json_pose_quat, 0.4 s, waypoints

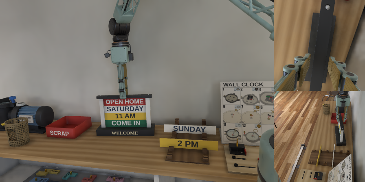R 667 -598 224, 0 0 -100, 16 -99 0, 46. Camera 258 482 463, 29 -94 -20, -96 -29 -5
{"arm": {"position": [0.667, -0.598, 0.224], "rotation": [0.000, -0.997, -0.079, 0.001], "gripper": 0.046}}

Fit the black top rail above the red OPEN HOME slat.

{"arm": {"position": [0.655, -0.566, 0.271], "gripper": 0.076}}
